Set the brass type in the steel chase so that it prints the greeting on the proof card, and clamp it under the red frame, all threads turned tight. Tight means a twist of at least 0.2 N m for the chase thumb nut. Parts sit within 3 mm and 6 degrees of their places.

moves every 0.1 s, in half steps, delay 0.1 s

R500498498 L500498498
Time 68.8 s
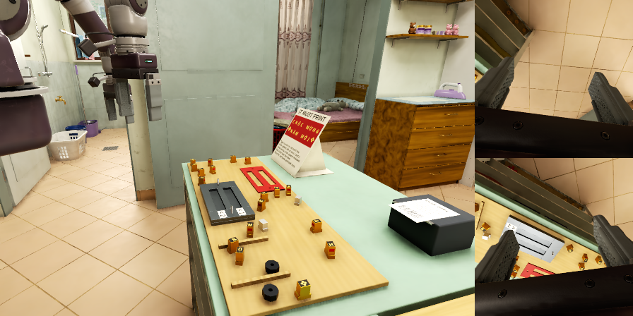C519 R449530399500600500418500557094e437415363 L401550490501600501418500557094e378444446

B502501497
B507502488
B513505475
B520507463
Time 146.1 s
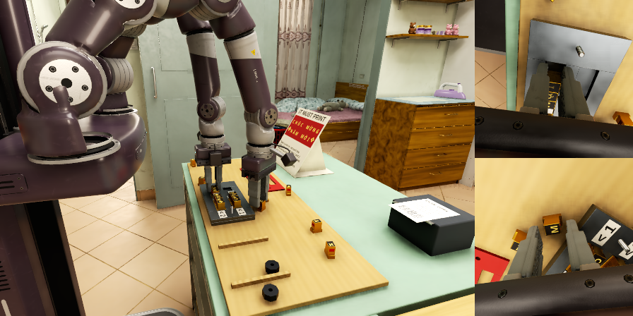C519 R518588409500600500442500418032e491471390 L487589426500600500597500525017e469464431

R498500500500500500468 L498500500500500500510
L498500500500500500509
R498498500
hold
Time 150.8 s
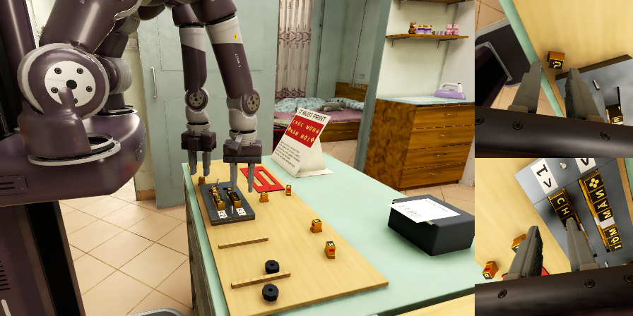C519 R509581410499600501401499514032e484463389 L476584444500600500596500474032e464458444

R575498402496582498500
R577498402498582498500
R577500402498582498500
R577500402498582498500
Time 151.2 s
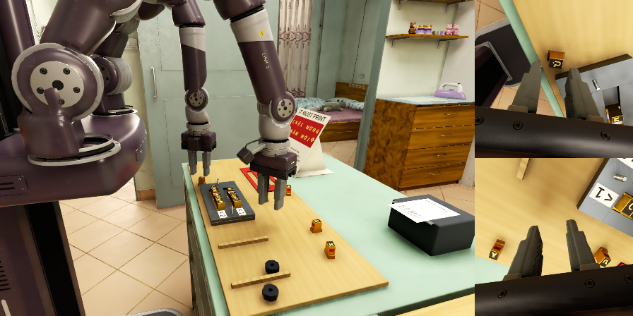C519 R526581389499600501427499568032e493465375 L476584444500600500596500474032e464458444

R575500402498582500500
R573500408498578500500
R560506423496564498500
R541512444496546498500
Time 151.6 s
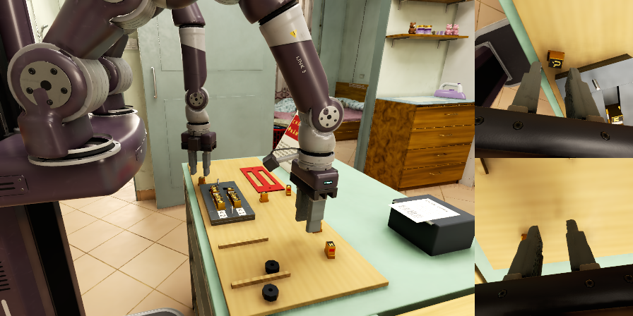C519 R542581368499600501479498598032e501470362 L476584444500600500596500474032e464458444

R522510469498526498500
R507504490498510498500
L498498500
hold
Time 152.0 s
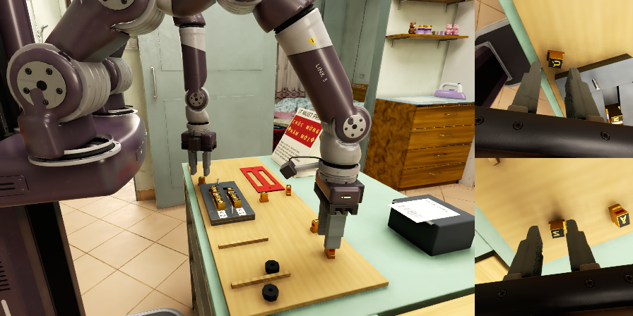C519 R548583360499600500501500600032e504473357 L476584443500600500596500474032e464458444

hold
hold
R500498502
hold
hold
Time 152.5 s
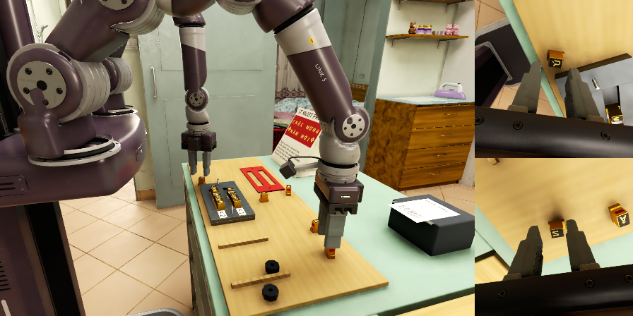C519 R548583361500600500501500600032e504473358 L476584443500600500596500474032e464458444

hold
L500506500502498500500
L500514502502494500500
L500522502500494500500
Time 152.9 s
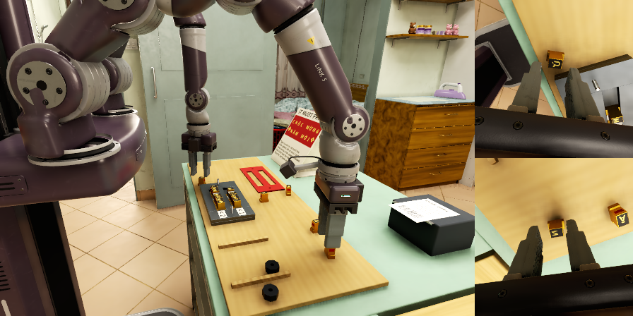C519 R548583361500600500501500600032e504473358 L476585443500600500597500475032e464458444

L498522500
L498518500500498500500
L498510500500498498468
hold
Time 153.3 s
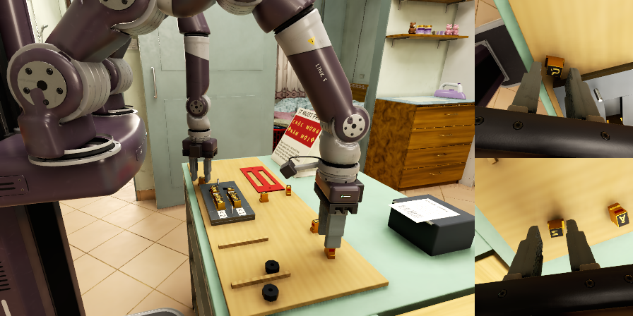C519 R548583361500600500501500600032e504473358 L476589444500600500597500477032e468463444

hold
hold
L498494502
L498474500
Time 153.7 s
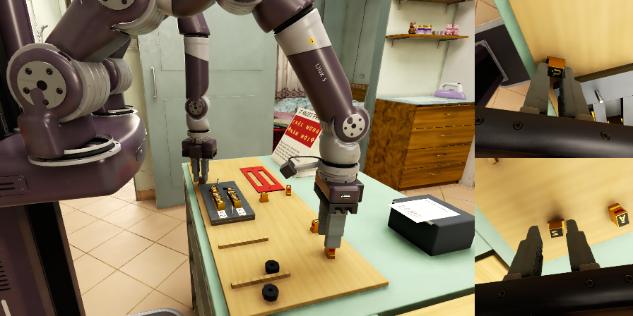C519 R548583361500600500501500600032e504473358 L476589444500600500597500478017e468463444

L500452500500498500500
L502442498500478500500
L506446494500454502500
L515468489502426502500
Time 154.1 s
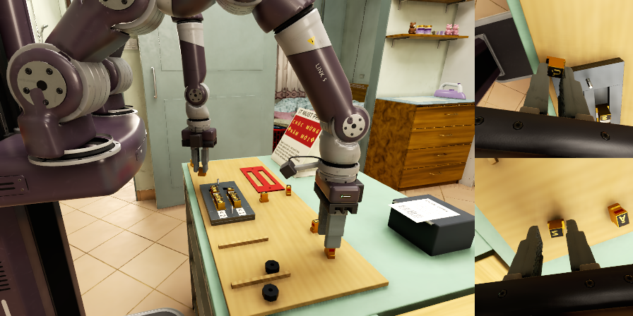C519 R548583361500600500501500600032e504473358 L476579443501600500599499489017e462456444

L519490485502404500500
L521498485500394500500
L521498485500392500500
L521498485500392498500
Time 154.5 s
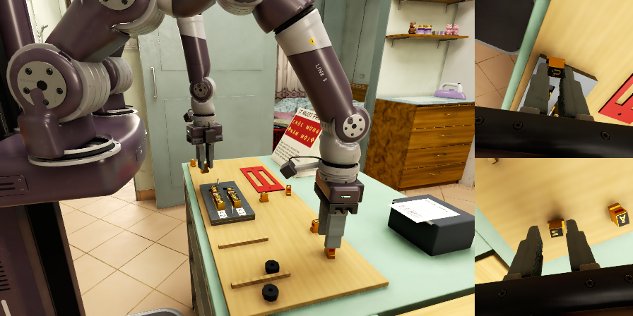C519 R548583361500600500501500600032e504473358 L481577440500600500583500556017e460453442

L519500485500392498500
L519500485500392500500
L521498485500392500500
L521498485502394498500
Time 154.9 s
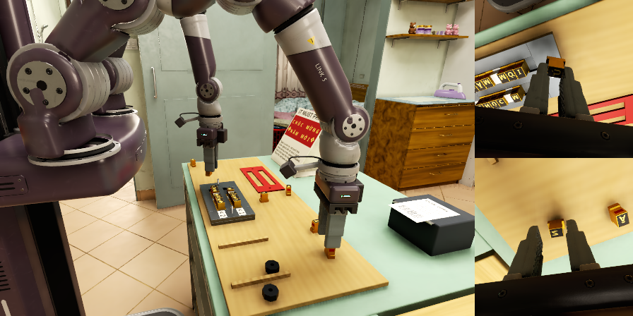C519 R548583361500600500501500600032e504473358 L486577437499600500516500599017e462454440

L519498485502394498500
L519498485500392498500
L519498485500392498500
L521498485500392498500
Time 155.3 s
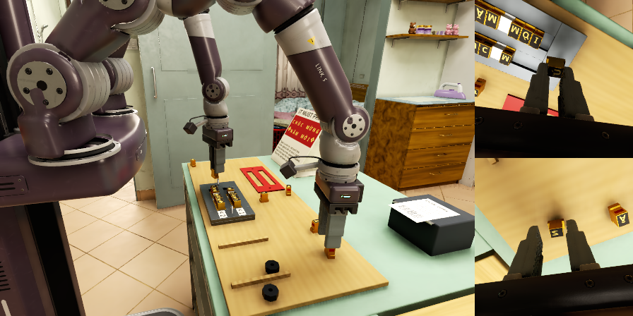C519 R548583361500600500501500600032e504473358 L490577433500600501440499580017e464455438

L521498485500392500500
L521498485500392498500
L519500487500396498500
L515504489500416498500
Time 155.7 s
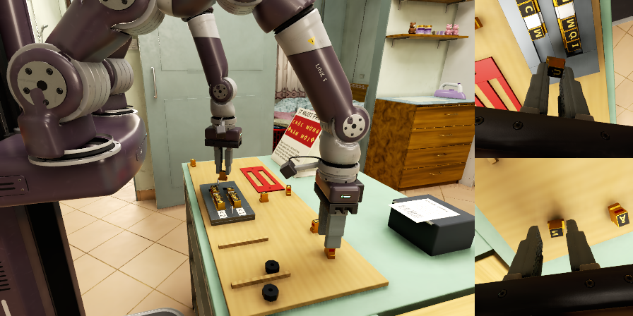C519 R548583361500600500501500600032e504473358 L495577430500600500401500513017e465457436

L511510491500438498500
L505526488500466500500
L503536488
R498498502 L500526492
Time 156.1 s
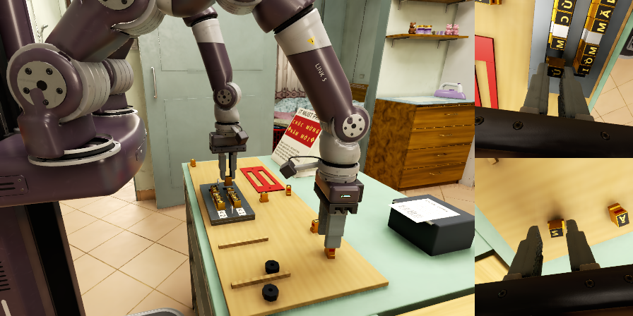C519 R548583361500600500501500600032e504473358 L497580428500600500403500475017e468460434

hold
hold
hold
hold
